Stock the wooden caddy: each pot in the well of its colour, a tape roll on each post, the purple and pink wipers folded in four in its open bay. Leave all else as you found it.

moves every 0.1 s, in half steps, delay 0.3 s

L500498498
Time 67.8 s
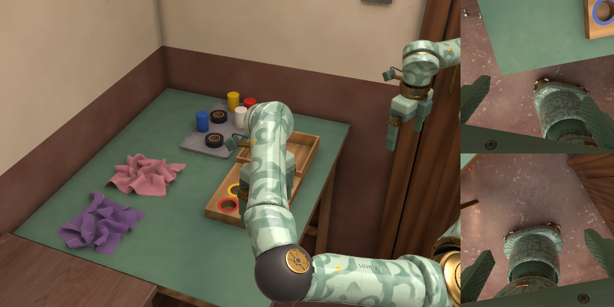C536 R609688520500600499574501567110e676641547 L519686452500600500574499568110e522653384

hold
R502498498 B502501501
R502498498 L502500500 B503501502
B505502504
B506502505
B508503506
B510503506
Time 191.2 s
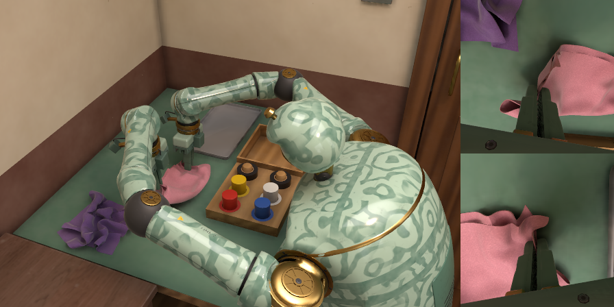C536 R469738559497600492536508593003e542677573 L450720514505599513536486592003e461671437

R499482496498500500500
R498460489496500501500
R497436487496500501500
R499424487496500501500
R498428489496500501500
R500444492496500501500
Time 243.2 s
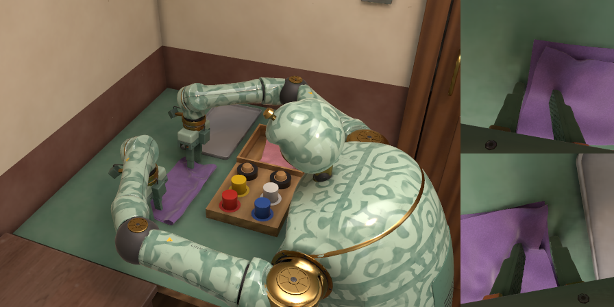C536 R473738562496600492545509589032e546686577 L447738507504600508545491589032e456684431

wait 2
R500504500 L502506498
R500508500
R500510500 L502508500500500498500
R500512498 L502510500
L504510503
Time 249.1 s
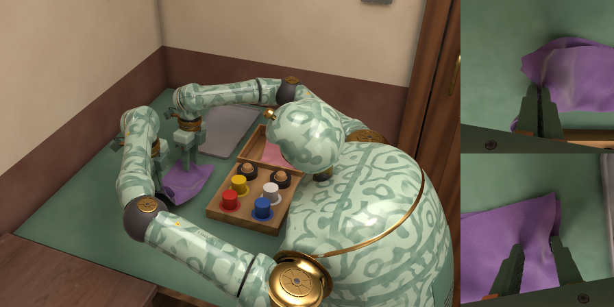C536 R470735558495599490545511589034e543685575 L450720513506599511545487588003e460675437

R504464501
hold
hold
hold
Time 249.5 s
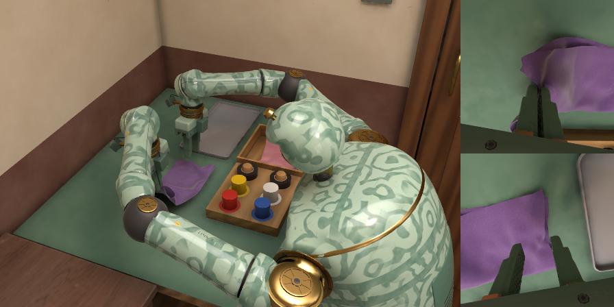C536 R472725561496600491545510589034e545680575 L450720513506599511545487588003e460675437

R500518500500508500500
R498538500502514500500
R500548502502514498500
R500544500500510500500
R500540498
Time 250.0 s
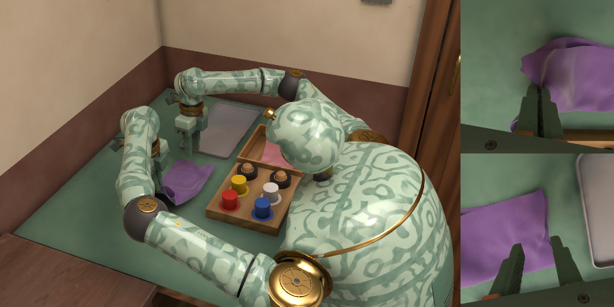C536 R472726561496600491547509588034e545679575 L450720513506599511545487588003e460675437

R500536498
R500520500
hold
hold
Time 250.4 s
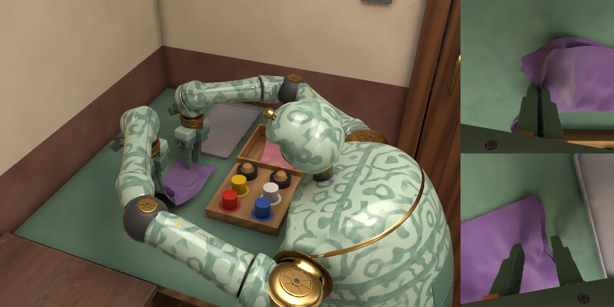C536 R472736561496600492553509584034e545684576 L450720513506599511545487588003e460675437

hold
R500504498
R500506498
R500508498
R500510498
R499512496
R497512493
R496512489
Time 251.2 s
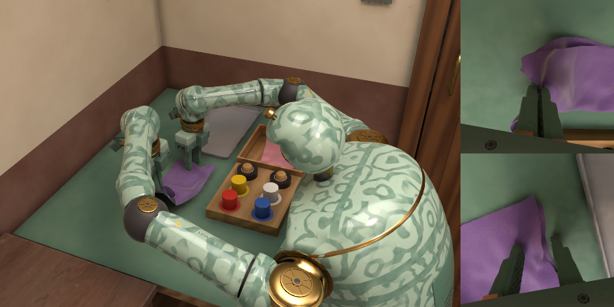C536 R472738561496600493553508584034e545686576 L450720513506599511545487588003e460675437

R495510487498500500497
R493510484
R492510482
R490508481495500503482
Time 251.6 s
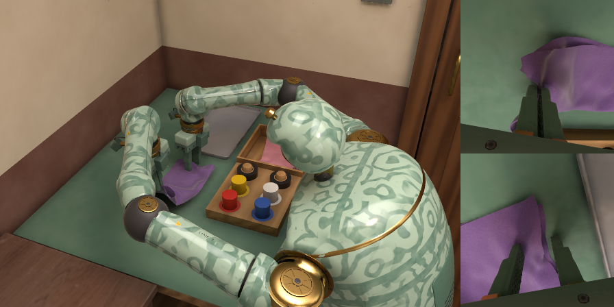C536 R472739561496600494553507584035e544685575 L450720513506599511545487588003e460675437

R490508481
R491508486495500503492
R493508486497500504492
R496510491498500502495
